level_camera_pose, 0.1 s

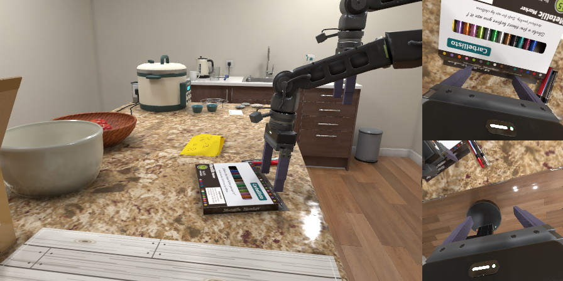R 400 154 932, 0 100 0, 15 0 99, 110. L 171 357 789, -10 99 -1, -12 0 99, 110. Camera 383, 0 30 95, 100 -1 0
R600539483500600500515500599110 L543589447490599499488500599110

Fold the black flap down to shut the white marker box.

L541591447490599499488500599110
